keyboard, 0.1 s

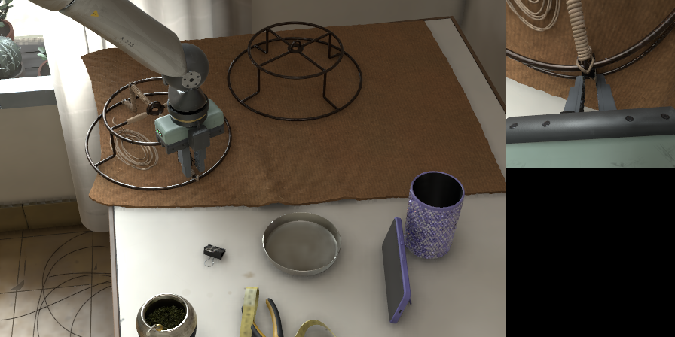R -120 1049 1098, 0 100 0, 86 0 51, 16. Camera 1090, -1 69 72, 100 1 0

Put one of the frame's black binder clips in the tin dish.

> d3 r7 s5 x8
